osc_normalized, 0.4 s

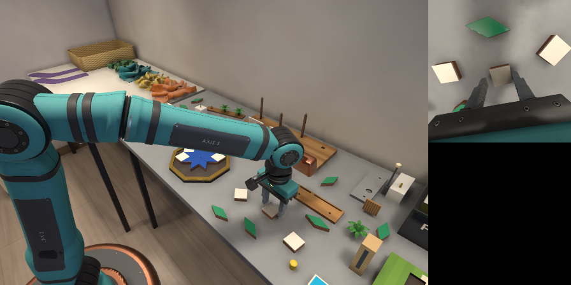R 697 -104 35, 0 0 -100, -30 95 0, 51. Base. Camera 387 -508 637, 25 77 -59, 94 -35 -5

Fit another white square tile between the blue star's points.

[-0.006, 0.013, -0.040, 0.000, 0.000, 0.000, 0.06, 0.000, 0.000, 0.000]
